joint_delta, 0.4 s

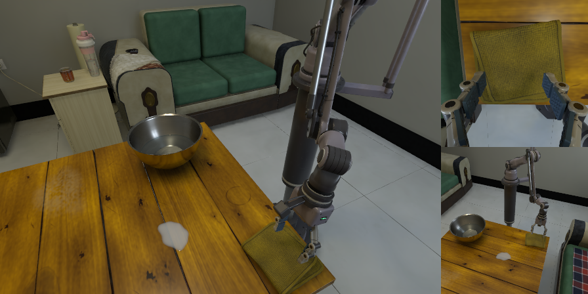R joints -5 62 161 -11 81 -129, 509 -2 687, 18 -17 -97, -71 -70 0, 80. Camera 888 -43 1227, -76 -27 -60, -33 94 -1

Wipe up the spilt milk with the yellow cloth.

R503546512466510598500
